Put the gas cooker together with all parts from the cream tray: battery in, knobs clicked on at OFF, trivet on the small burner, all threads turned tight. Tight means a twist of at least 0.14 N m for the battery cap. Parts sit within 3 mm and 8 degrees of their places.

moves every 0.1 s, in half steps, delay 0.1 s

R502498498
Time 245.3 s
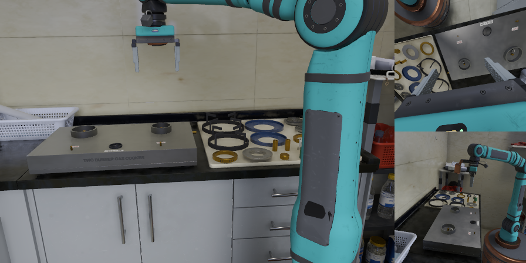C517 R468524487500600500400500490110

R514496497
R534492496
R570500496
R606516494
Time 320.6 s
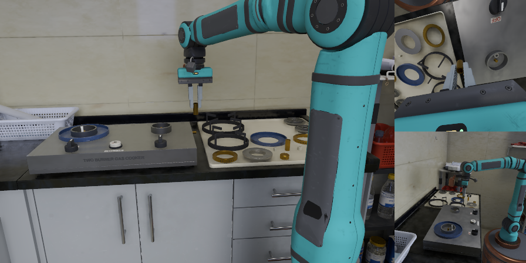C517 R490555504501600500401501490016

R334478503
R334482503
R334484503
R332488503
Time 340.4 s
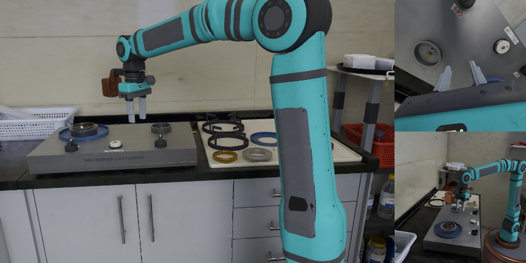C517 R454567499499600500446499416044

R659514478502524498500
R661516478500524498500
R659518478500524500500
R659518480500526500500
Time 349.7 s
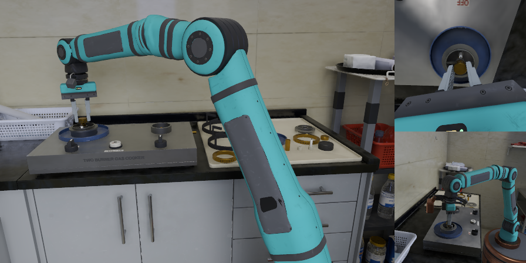C517 R398568506500600500407500464029

R502508498
R502508498
R502508498
R502506498
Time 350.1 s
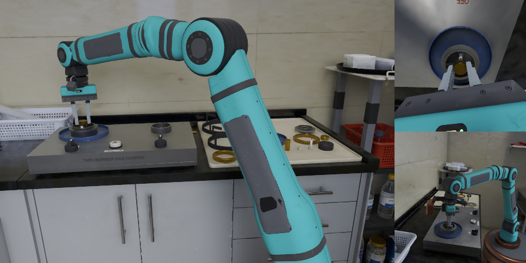C517 R398570506500600500407500464029

hold
hold
R502498498500500500510
R502498498500500500508
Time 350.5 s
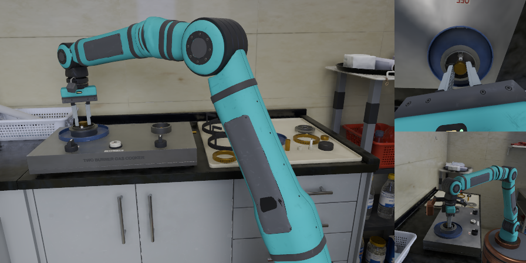C517 R398571506500600500407500464038

hold
hold
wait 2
R502476498
R508458500
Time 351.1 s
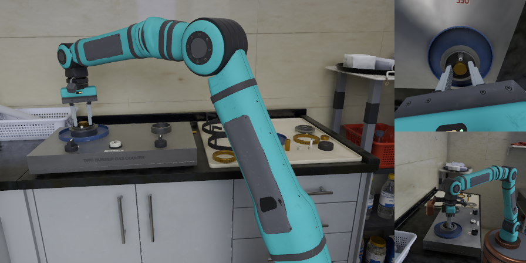C517 R398571506500600500407500464037

R532446502
R564448505500498500500
R607460508500496500500
R639472513
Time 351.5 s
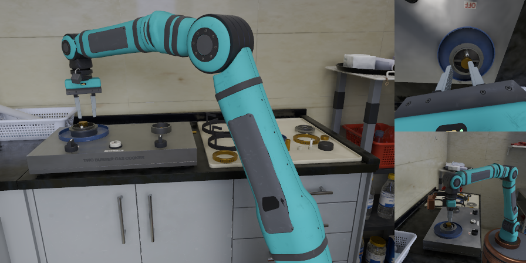C517 R407563507500600500407500464037

R659484514500494500500
R667492515500494500540
R667498515502494500540
R669502515502494500540
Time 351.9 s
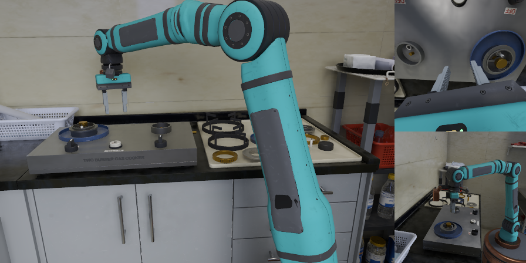C517 R434561510500600500408499461071

R669504515502494500539
R669508515500494498500
R669508515500494498500
R667510517500494498500
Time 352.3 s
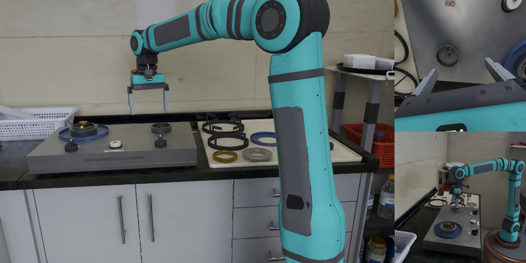C517 R463563513499600500410499457110

R667512517502494500500
R669512517502494500500
R669514515500494498500
R669514515500494498500
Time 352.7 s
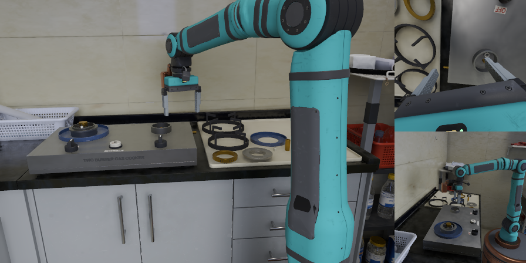C517 R488565515499600500411499454110

R667518517500494498500
R669518517502494498500
R669518517502494498500
R667520517502494498500
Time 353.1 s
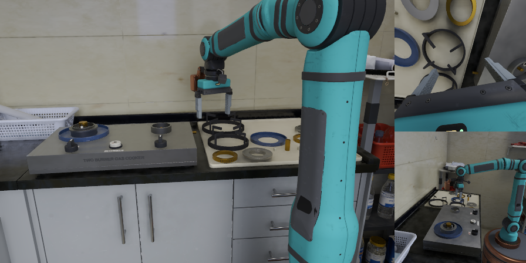C517 R520568519499600500413499451110

R667522517500494498500
R667522517500494498500
R667524515500494498500
R667526517502494498500
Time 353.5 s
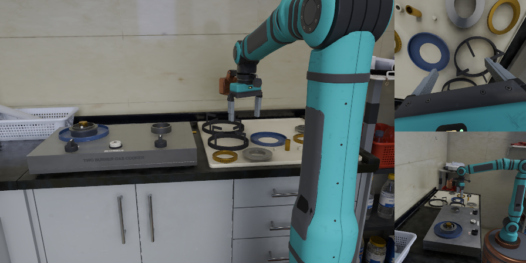C517 R548573522499600500415499448110

R667528517502494498500
R667528517500494498500
R665532517500494498500
R661536518500494498500
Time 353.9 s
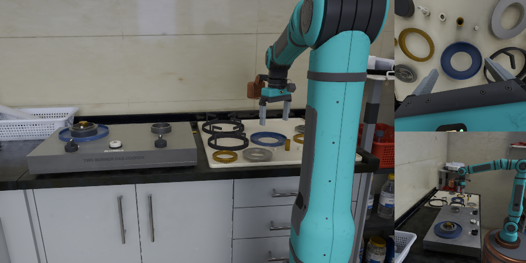C517 R576578524499600500417499445110

R647538516500494498500
R627538513500494498500
R593536509
R562532507
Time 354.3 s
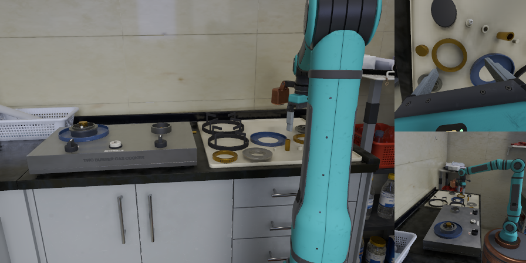C517 R599585527499600500418499442110

R532520502
hold
R502500500
hold
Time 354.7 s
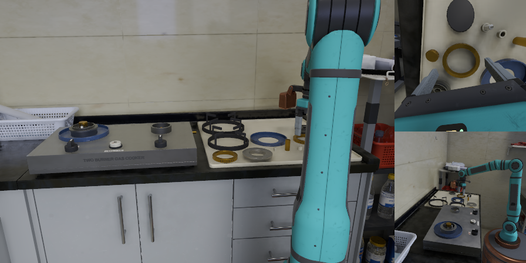C517 R603588527499600500419499442110

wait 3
R496498498
R494498498
hold
hold
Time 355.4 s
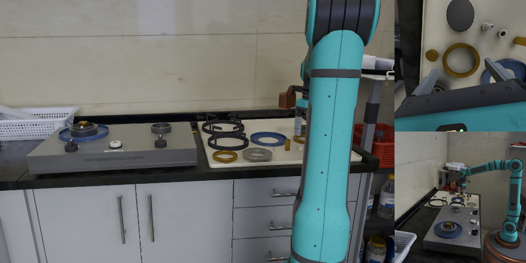C517 R602588527499600500419499442110

hold
R498510496
R498522496
R498534496
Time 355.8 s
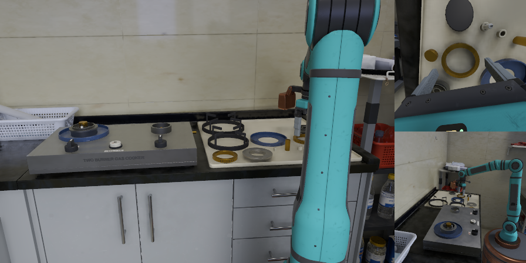C517 R602590527499600500419499442110

R498536496
R500528498
R500516498
hold
